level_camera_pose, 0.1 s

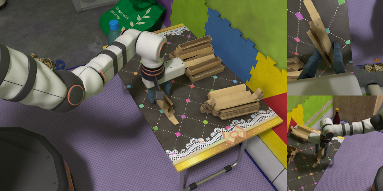R 26 630 545, 3 100 2, -89 3 -46, 44. Camera 959, -1 75 66, 100 1 0
R506657386503600502411503454044

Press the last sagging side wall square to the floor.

R504650386500600500411500454084
